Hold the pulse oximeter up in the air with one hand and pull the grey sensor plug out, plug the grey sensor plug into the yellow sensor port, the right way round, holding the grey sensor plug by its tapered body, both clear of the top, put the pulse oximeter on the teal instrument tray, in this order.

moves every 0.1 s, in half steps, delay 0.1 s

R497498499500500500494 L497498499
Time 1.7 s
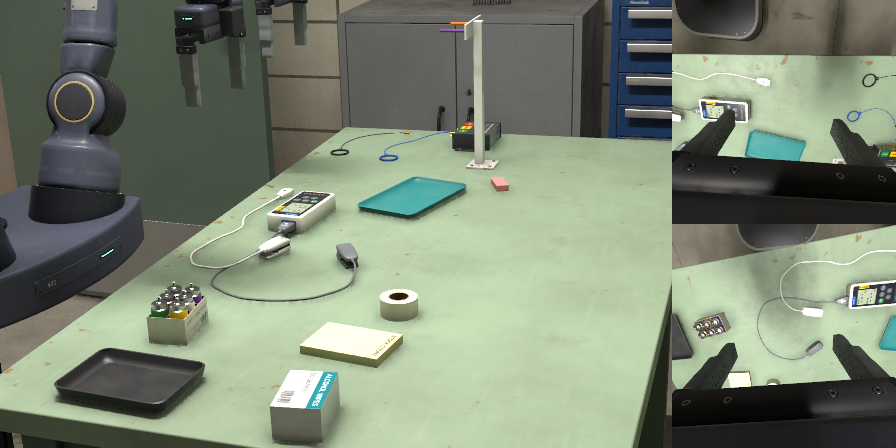C519 R454581636500600500542500591110e377522620 L473584738500600500542500591110e395520748

R497500499503498501500 L498500496500502500500
R498504501506498499488 L499506492500508500500
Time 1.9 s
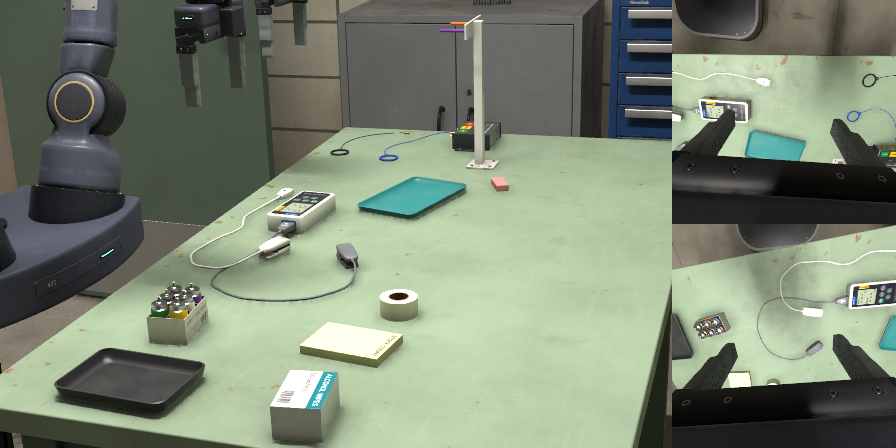C519 R454581636500600501542500591106e377522620 L473584737500600500543500590110e396520748

R501510502512496501500 L500514485500514500500
R502514504519492503493 L498522477500522500500
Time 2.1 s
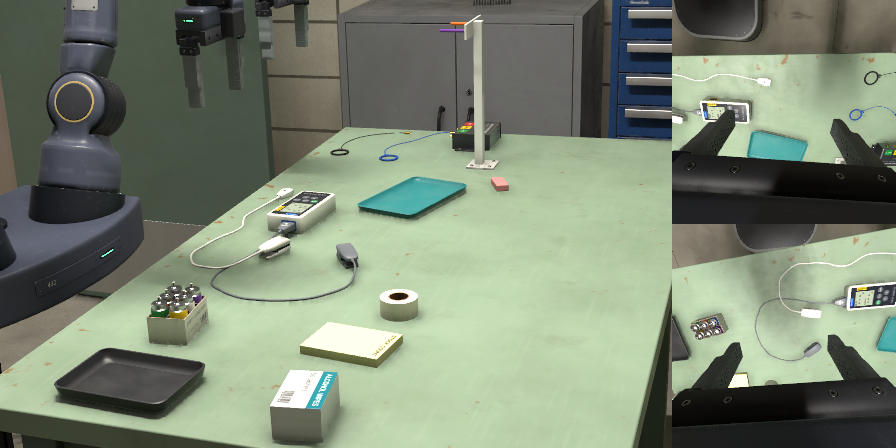C519 R454582636499600504541496591098e377523619 L473585736500600500547500588110e396520748

R502520504526488504500 L501528469500530500500
R502524505530486504494 L502534464500536500497
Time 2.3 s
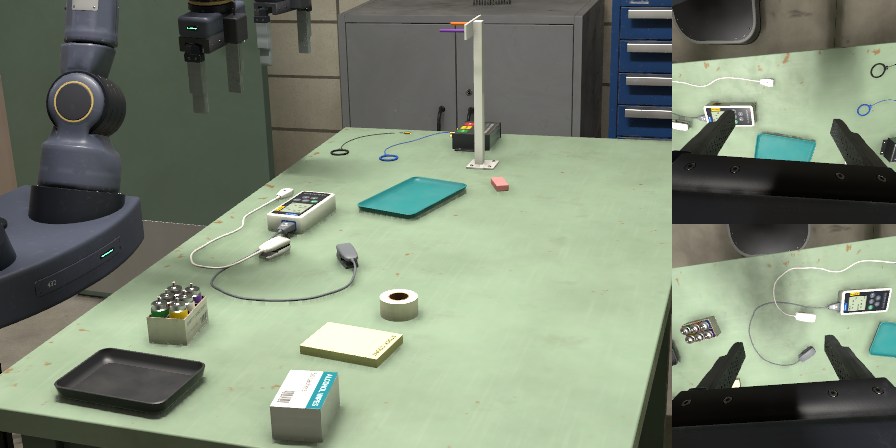C519 R455584637498599513537489592091e379523617 L474588733500600500556500583110e397520747

R503524507533486505500 L503538462499538498500
R503524507533486505494 L504540461499538498496
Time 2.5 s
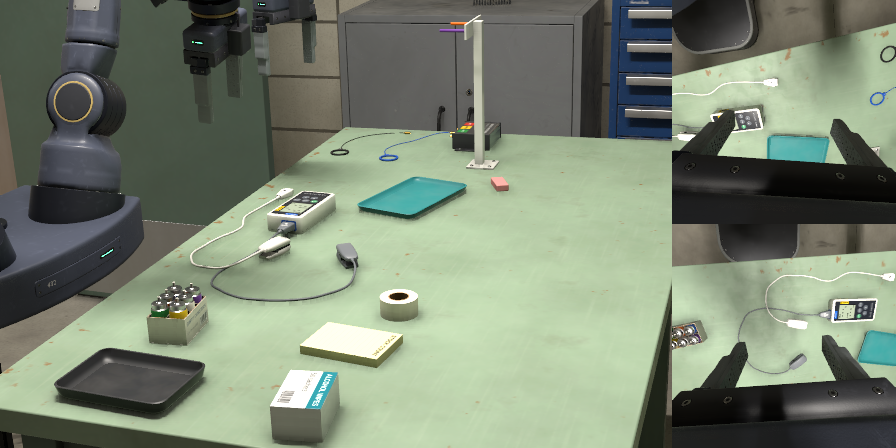C519 R455587638495597524533479592085e381525614 L474593729500600500567500575110e399520747

R502524505533486505500 L504538461500540500500
R502524505535486504494 L502538460500540500500
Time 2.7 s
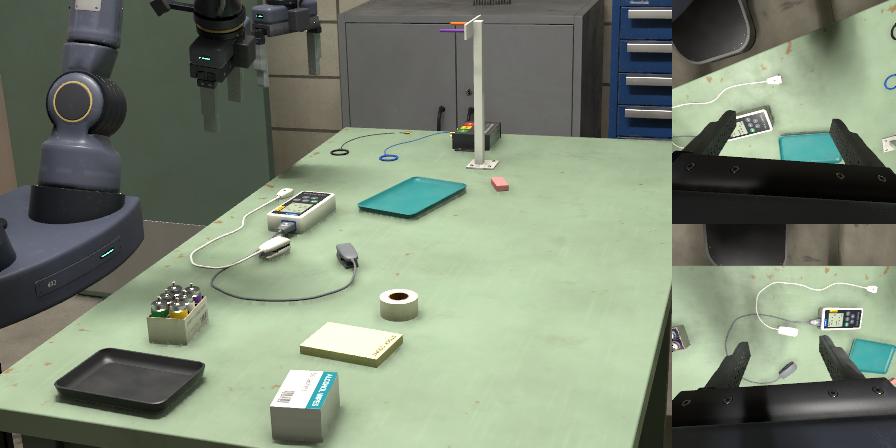C519 R456589638491593535529469591079e383527611 L475597725500600500577500564106e402521747

R505522506536486502500 L502538460500540500500
R505522506535488500493 L503538462499538498500
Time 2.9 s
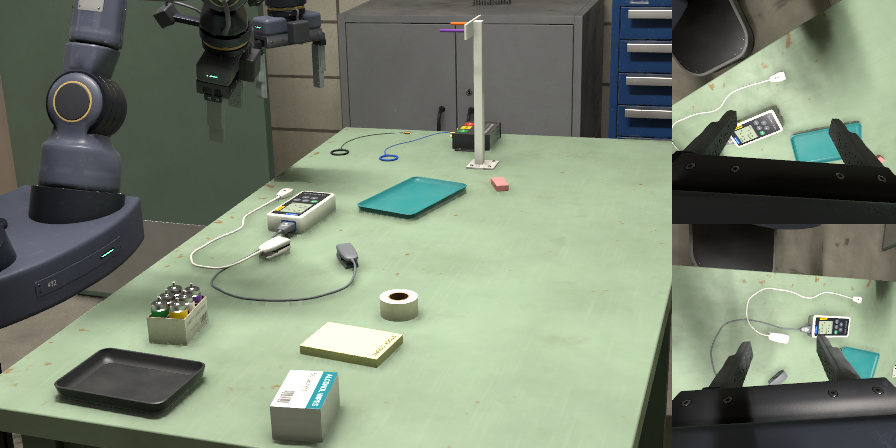C519 R457592639488588546524458587073e386529608 L475601721500600500585500553106e404521746

R505522506535488500500 L504540461499538498500
R502522505535488500494 L504540461500540500500
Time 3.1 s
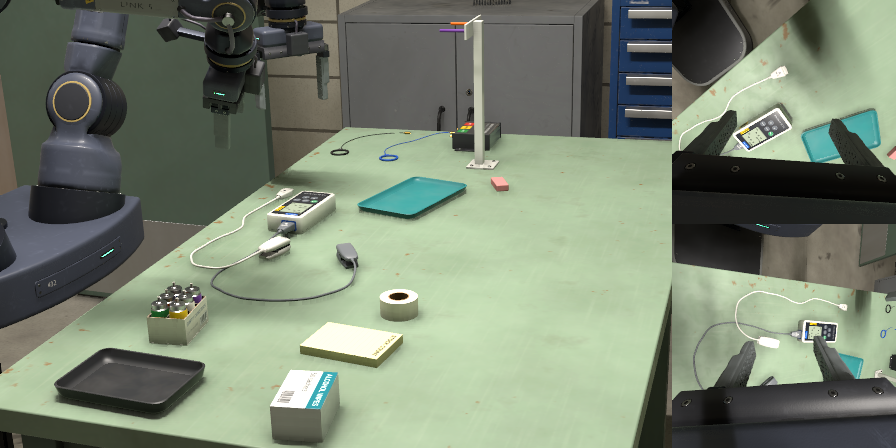C519 R457594640486582556521447582066e388532604 L476605717500600500592500540106e407521745

R504522505535488500500 L503540462500540500497
R504522505535490500494 L502540460500540500500
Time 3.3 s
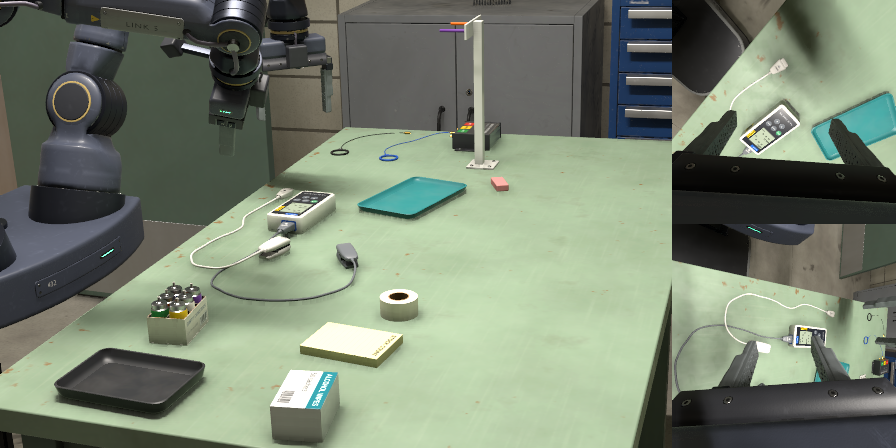C519 R458597640484574565517437576060e391535601 L477610713500600500596500526106e411522744

R504520505535490500500 L504538461499538498500
R504520505536490497494 L504538461499538498500
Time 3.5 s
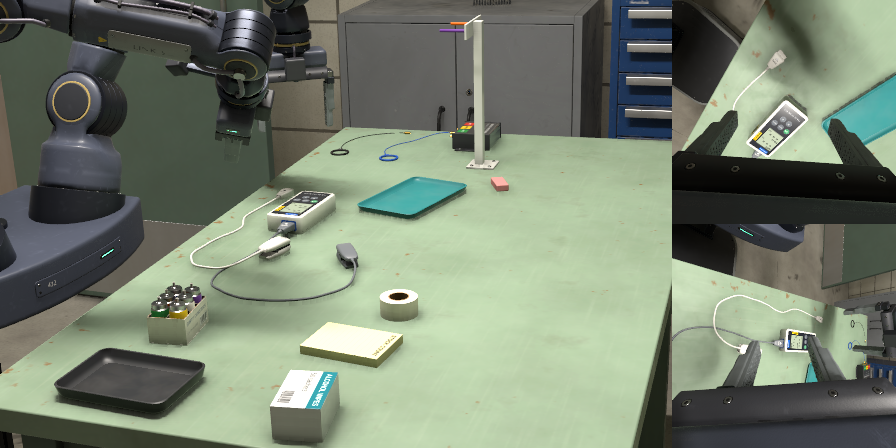C519 R459599641481565573514428568054e394539597 L477614709500600500599500513103e414523743

R504520505536492497500 L503540462500540500500
R503520503535494495494 L503538462500540500500
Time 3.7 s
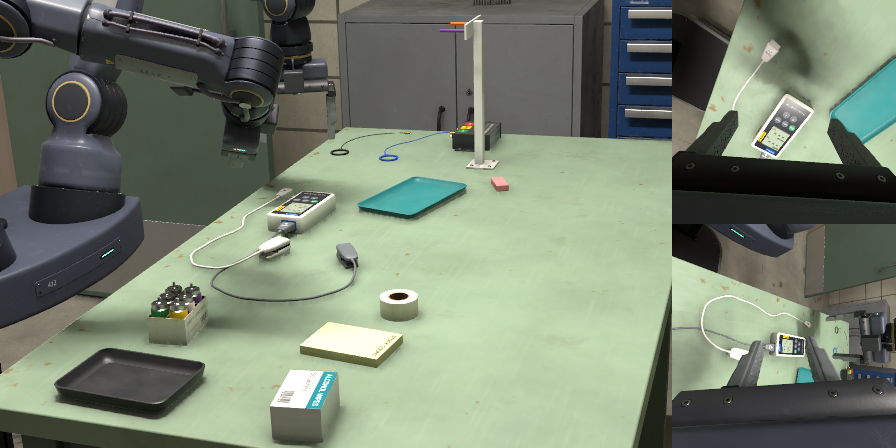C519 R459601641480556581511420558048e397544594 L478618705500600500600500498103e418524741

R503520503535494495500 L503538462500540500500
R505518502535492495500 L503538462499538498497
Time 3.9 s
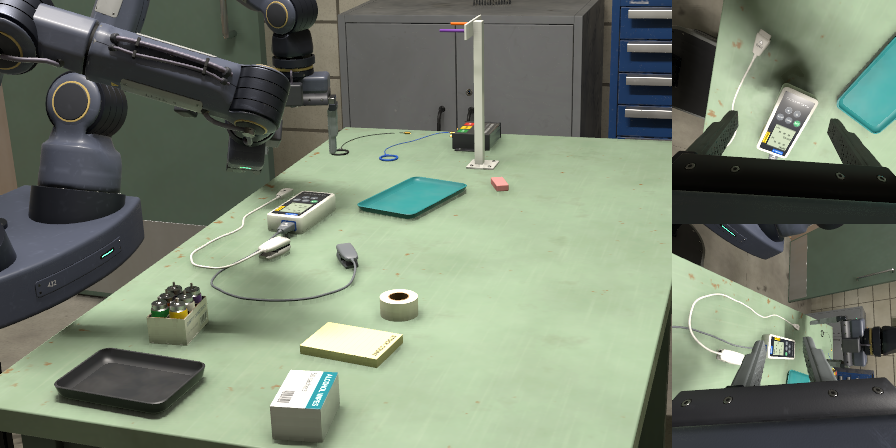C519 R460603642479545586509413548042e399548591 L478622701500600500599500484103e422525740

R505518502533494496500 L503538463500536500497
R503516503530494498500 L503532468500532500500
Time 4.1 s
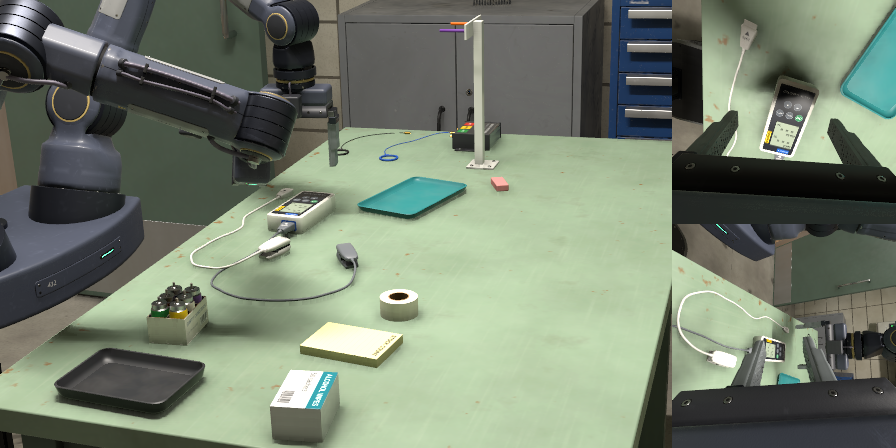C519 R461605642477535591506407537042e402554588 L479627697500600500596500471103e426527738

R501512502523496498500 L502522475500524500497
R501508502516498497500 L500514485499516498500
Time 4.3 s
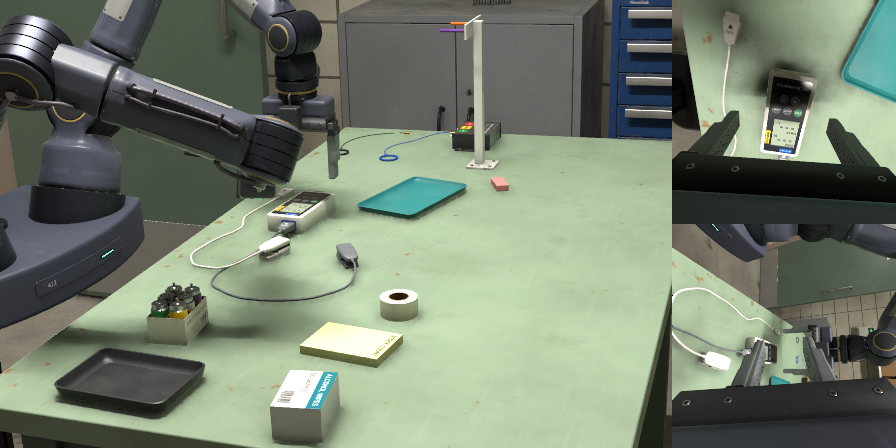C519 R461607642475527593505404529042e404558586 L479629694500600500592501462100e429528736

R500502500510498498500 L500508491499510498500
hold
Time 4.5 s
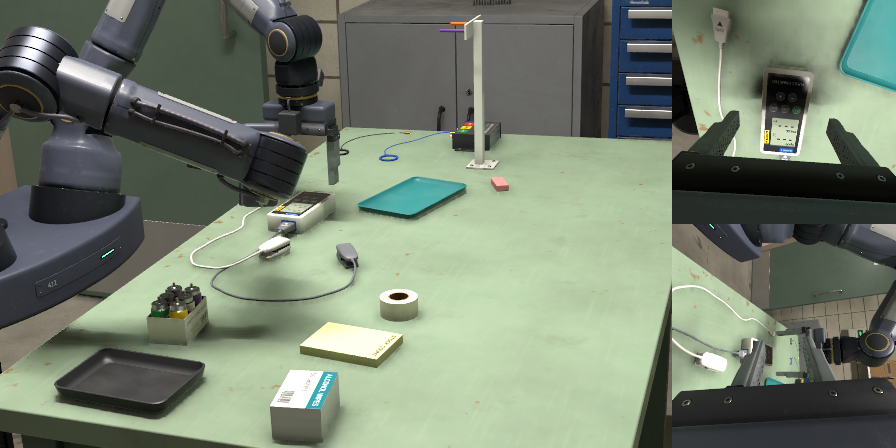C519 R462607642475523594504403525042e405560585 L479630693500600500591500458100e430528736

R498500501500500500500
L497498499
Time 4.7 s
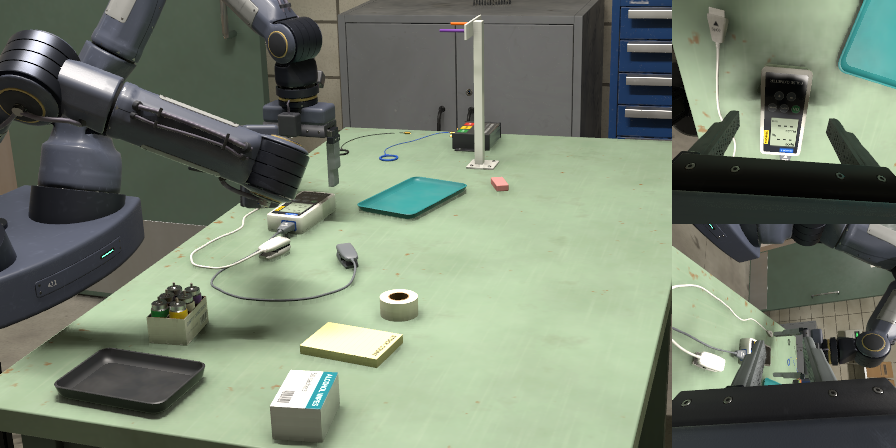C519 R462607642475523594504403525042e405561585 L480631693500600500591500458100e430528736

L497498499500500500491
L497504499
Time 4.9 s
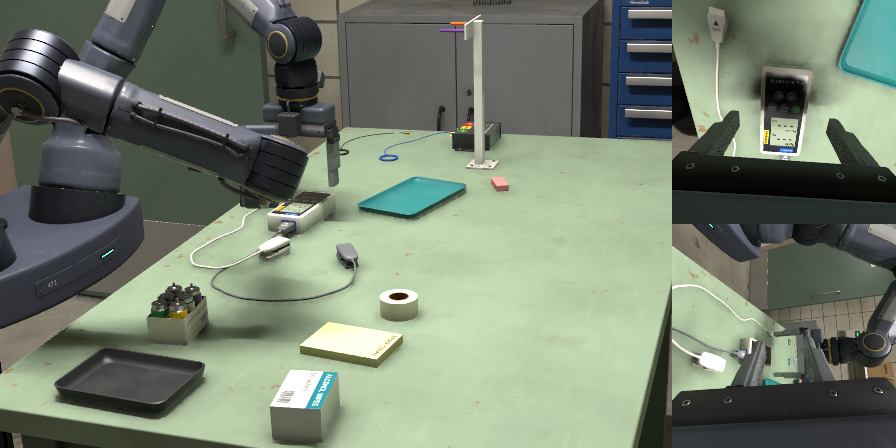C519 R462607642475523594504403525042e405561585 L479630693500600500591500458100e430528736

L498514501498500501484
L496530502
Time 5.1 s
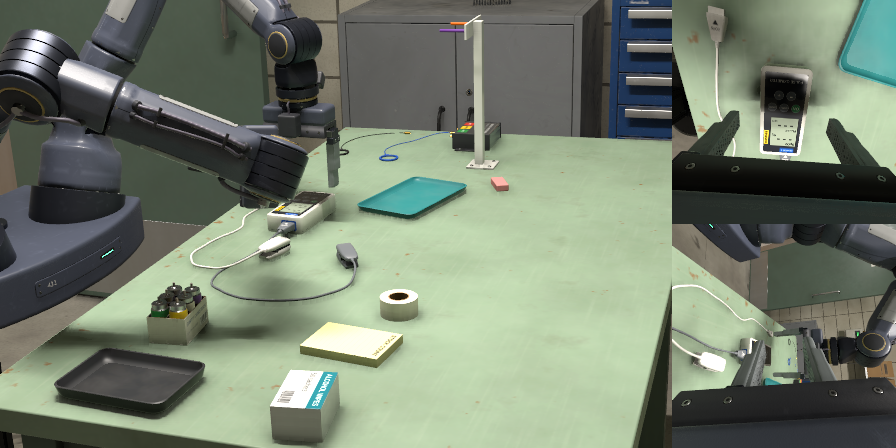C519 R462607642475523594504403525042e405561585 L480632693500600500591500458086e431529736

L497544503500498500495
L498550501
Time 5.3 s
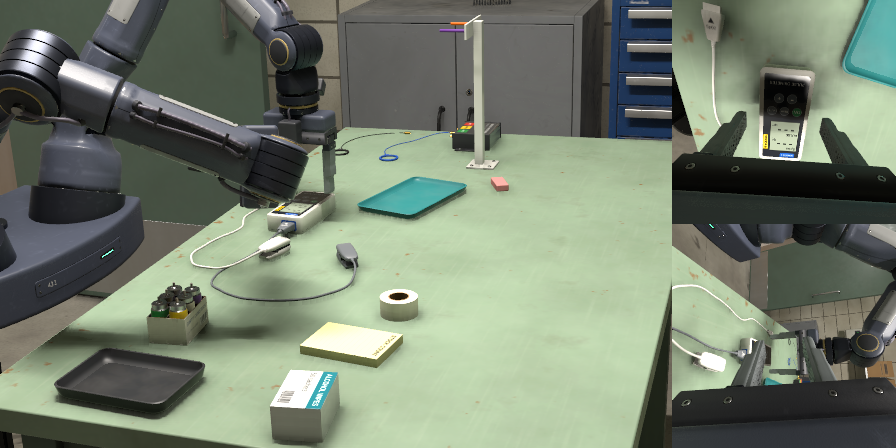C519 R462607642475523594504403525042e405561585 L479636693500600500591500458081e433530735

L500548500
L498536501
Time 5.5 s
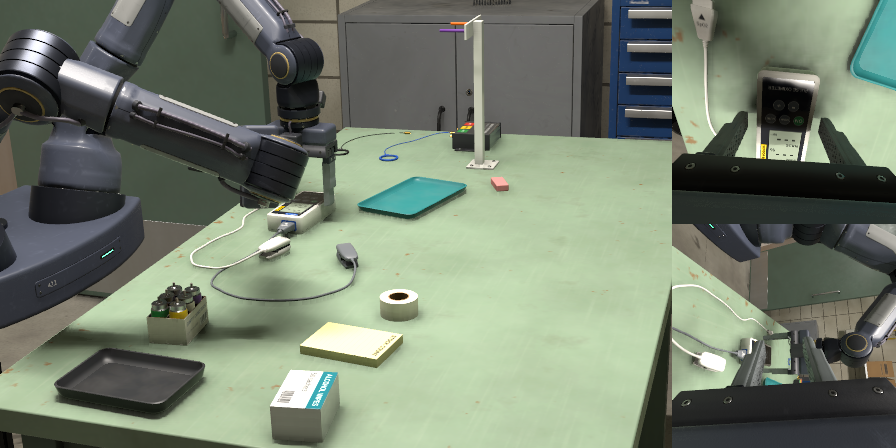C519 R462607642475523594504403525042e405561585 L480642693500600500591500459081e436532734

L498522501
L498510501
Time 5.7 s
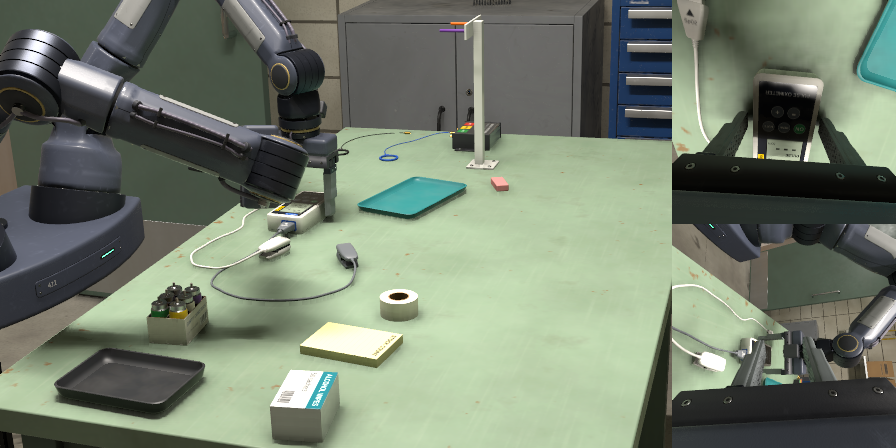C519 R462607642475523594504403525042e405561585 L479644693500600500591500458081e437533733

hold
L498498501
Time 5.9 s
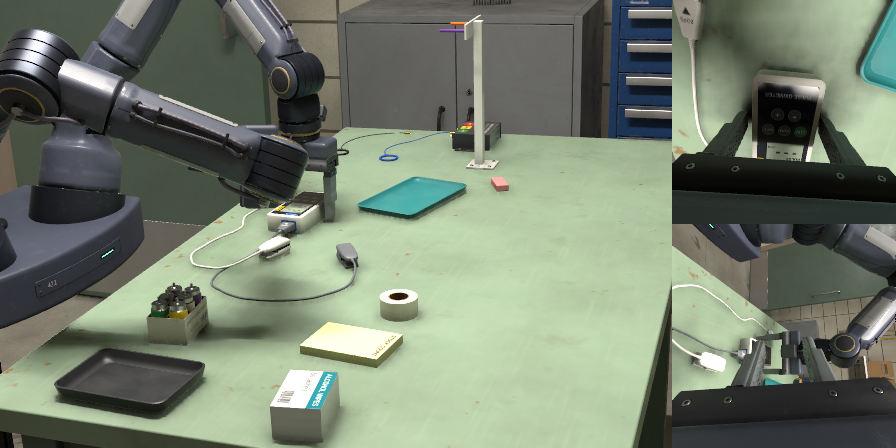C519 R462607642475523594504403525042e405561585 L480645693500600500591500458081e438533733

L497498499500500500460
L497498499500500500460
L498498501500500500460
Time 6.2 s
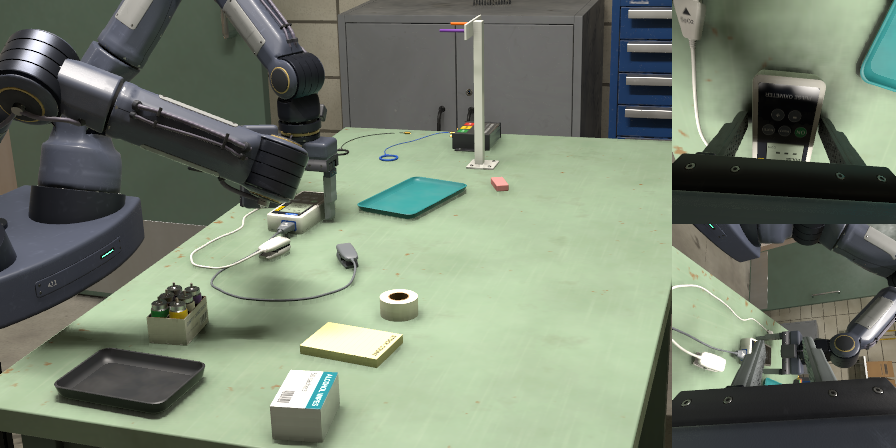C519 R462607642475523594504403525042e405561585 L479645693500600500591500458080e438533733

L498498501
L498498501500500500460
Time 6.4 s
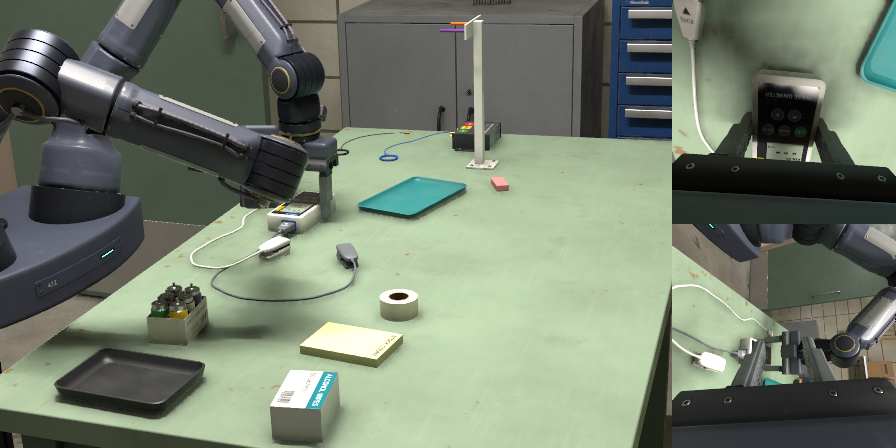C519 R462607642475523594504403525042e405561585 L480645693500600500591500458065e437533733

L498498501500500500490
L498498501500500500490
L498498501500500500490
hold
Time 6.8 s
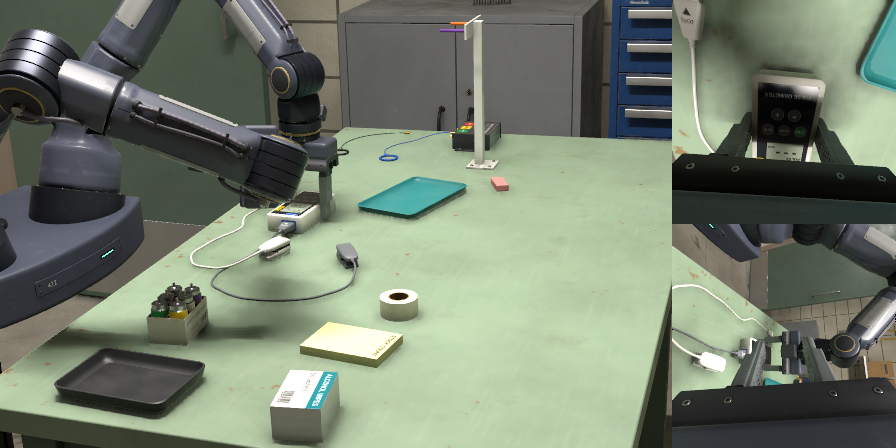C519 R462607642475523594504403525042e405561585 L480645693500600500591500458065e437533733

hold
hold
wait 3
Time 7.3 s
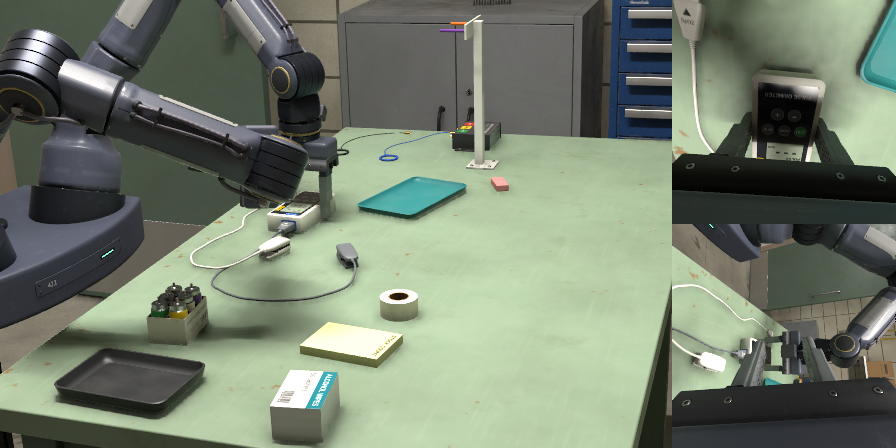C519 R462607642475523594504403525042e405561585 L480645693500600500591500458065e437533733

L497498499
hold
L496496500
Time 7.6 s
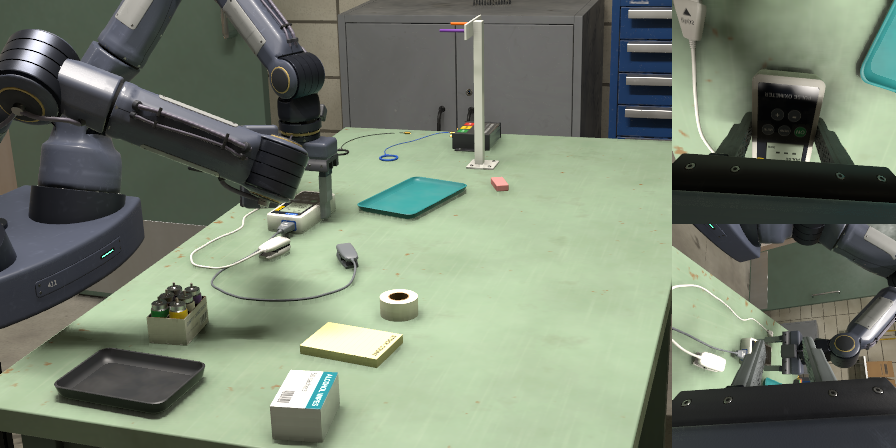C519 R462607642475523594504403525042e405561585 L479645693500600500591500458065e437533733

hold
hold
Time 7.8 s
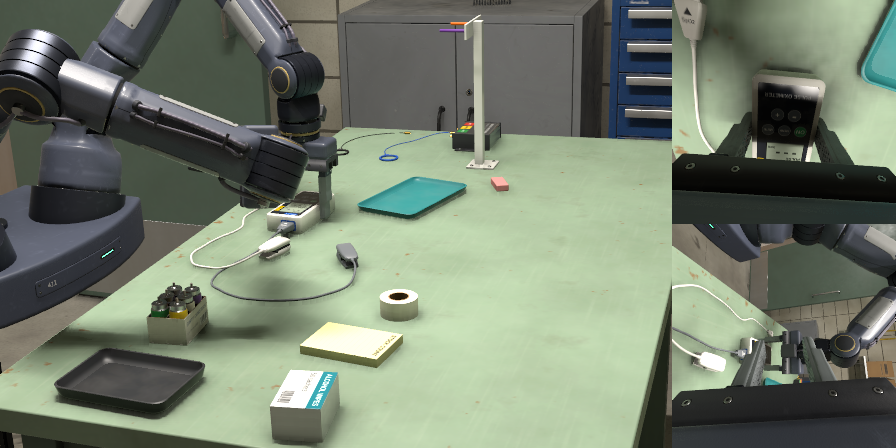C519 R462607642475523594504403525042e405561585 L479645693500600500591500458065e437533733

hold
L499488498
L499478498
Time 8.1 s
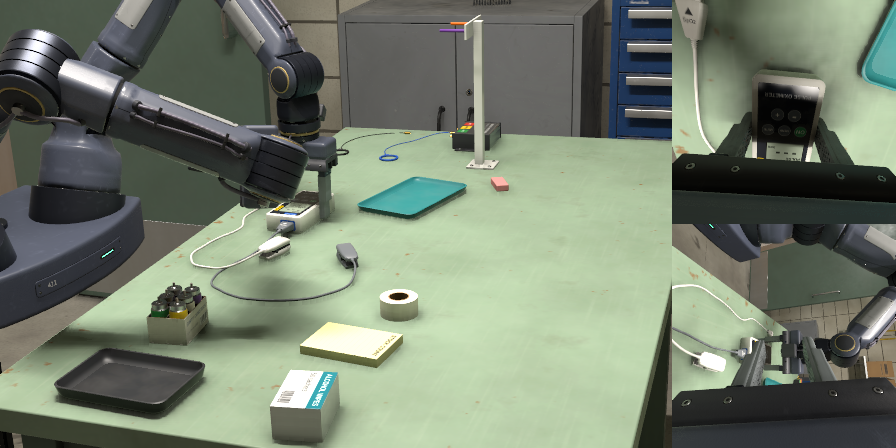C519 R462607642475523594504403525042e405561585 L479645693500600500591500458065e437533733

R499500503 L501466497500504500500
R501502506502500499500 L502456495500510500500
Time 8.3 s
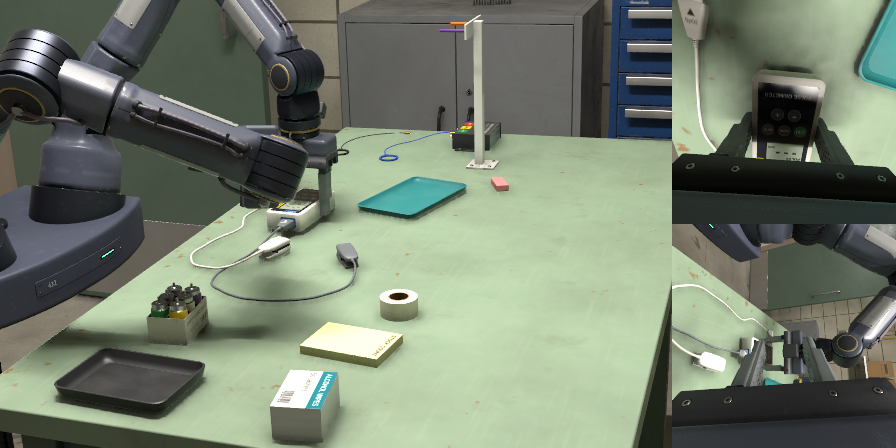C519 R462607642475523594504403525042e405561585 L479642693500600500591500458065e436532734

R505504511506500499500 L506452489500518500500
R509506516508500499500 L510452483500524500500
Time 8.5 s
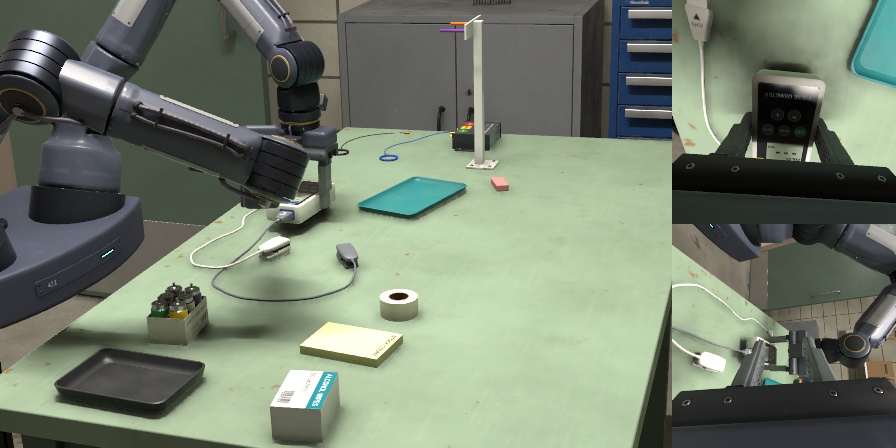C519 R462608643475522594504403524042e406562586 L480638692500600500589500454065e434531735

R511508519510500498500 L512458477498532501500
R512510523510500498500 L515464476497536499500
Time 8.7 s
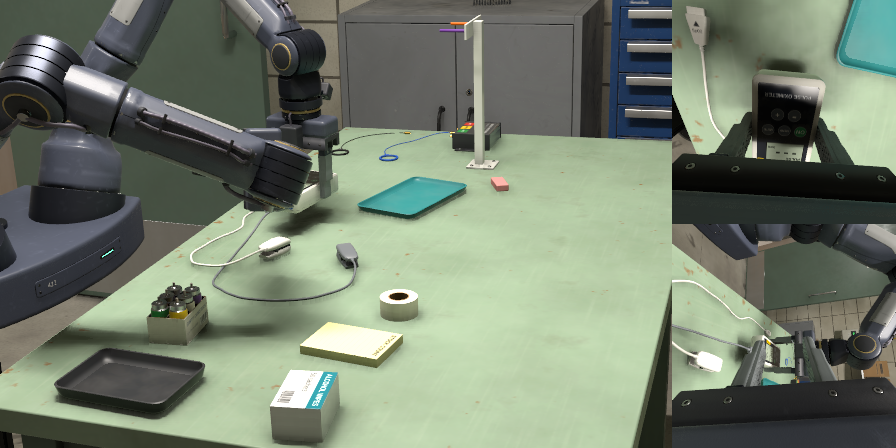C519 R463609645475519595504402521042e407564586 L481633690499600500584500446065e434531735

R514510522510500498500 L517470475499538498500
R515510524513500499500 L516470473500538500500
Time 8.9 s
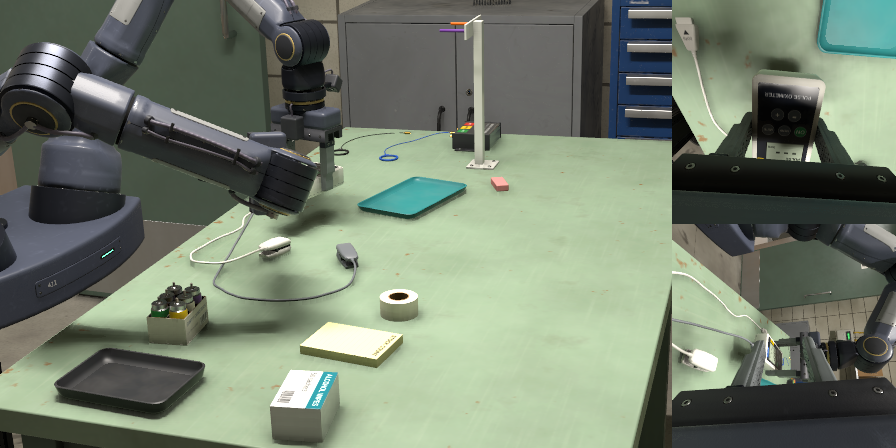C519 R465610647475516595503402517042e409567587 L483630688500600499576500435065e434531734

R515510524513500499500 L516468471500540500500
R515510524510500498500 L515468474500538500500
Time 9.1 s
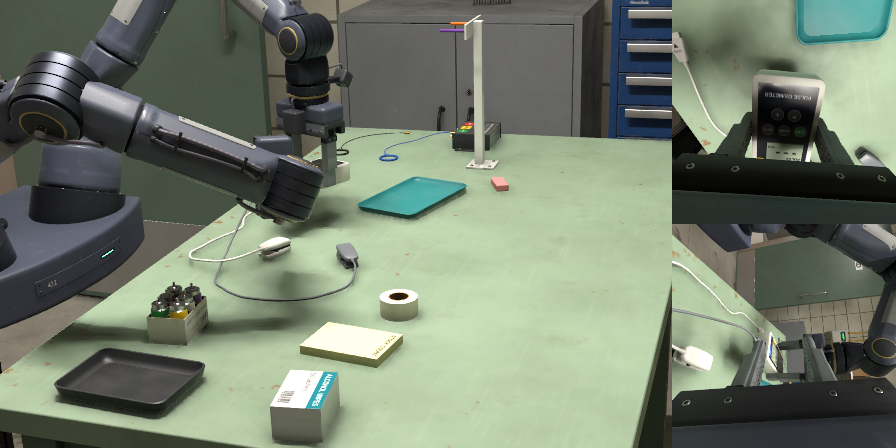C519 R467611650475512596503401513042e412570587 L485627685499600500566500425065e436532734

R513510525510500498500 L515468474500538500500
R513510525513500499500 L515468476500538500500
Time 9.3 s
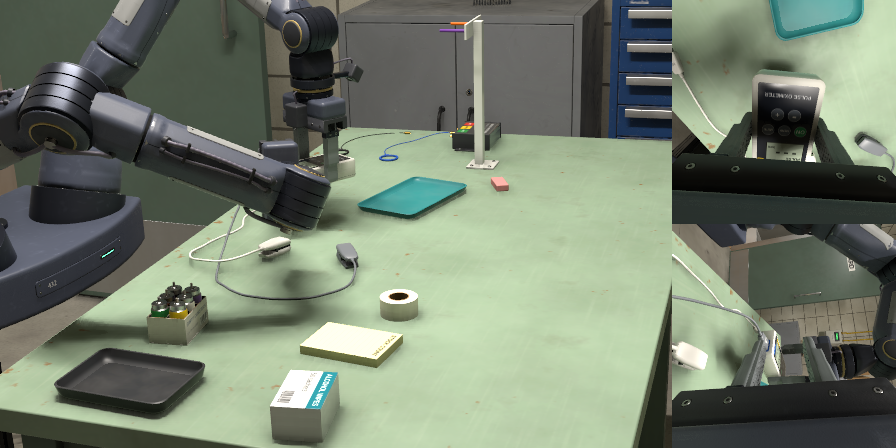C519 R469612652475509596502400509042e414573589 L487624682499600500555500416065e437532733

R511510526512500497500 L515470476500536500500
R509508529510500498500 L514472476499532498500
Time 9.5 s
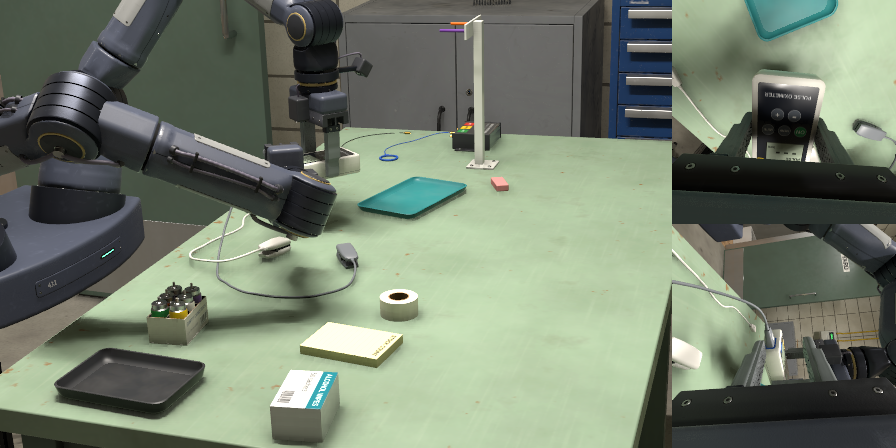C519 R470613655475504597501400505042e415577590 L489621680499600500543500410065e438533732

R505506531506500499500 L510480483499526498500
R500504530504500500500 L506484489500518500500
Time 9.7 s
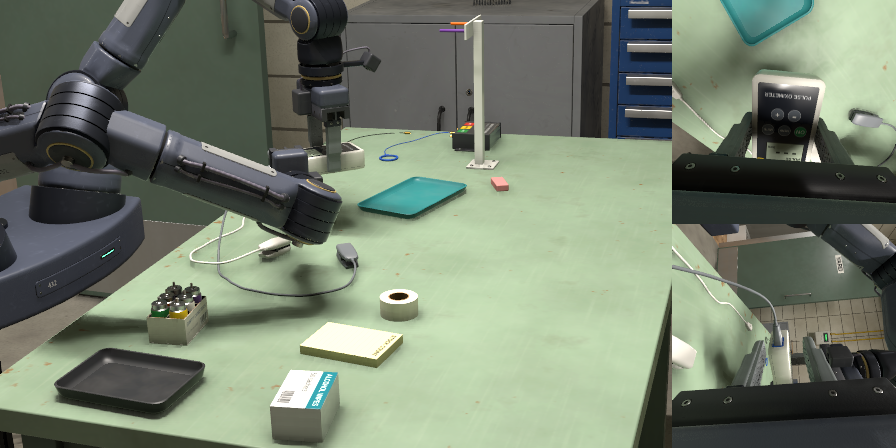C519 R471614658475501597501400502042e417579591 L490618677500600500532500405065e439534731

R496502526 L501490493500510500500
R493500518502500499500
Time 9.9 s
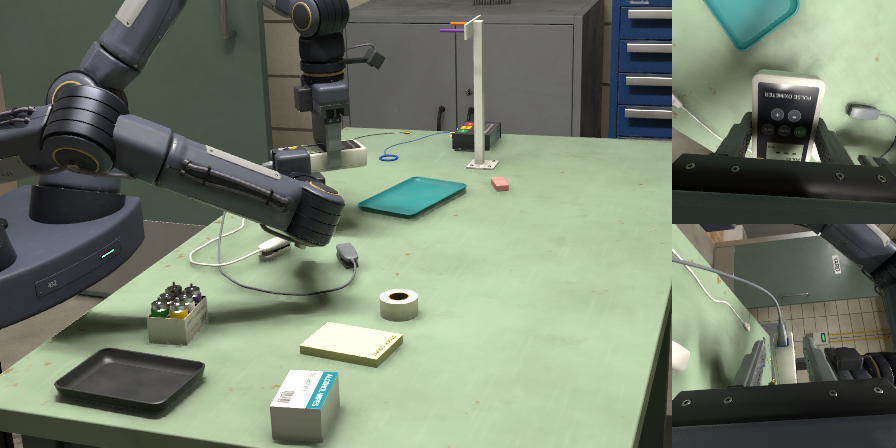C519 R472615661474500597501400500042e417579592 L491617676500600500527500404065e440534731

R493498510 L497496499
R497498503 L498496501
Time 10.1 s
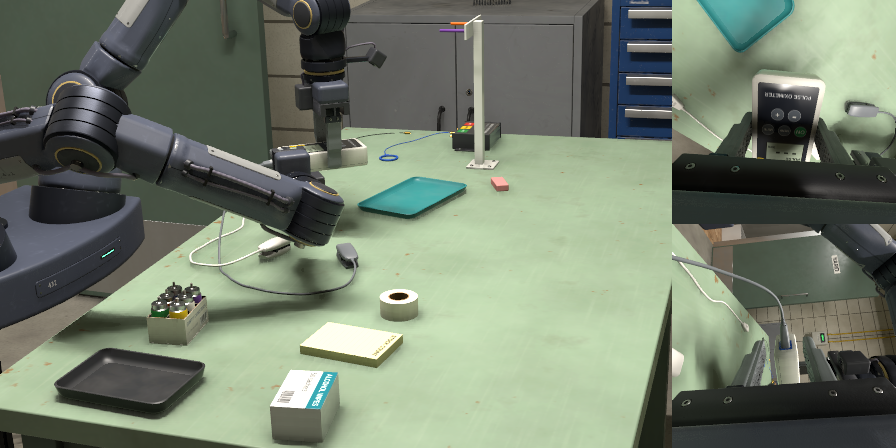C519 R471615663474500597500400500042e417579592 L491617676500600500526500403065e439534731

hold
hold
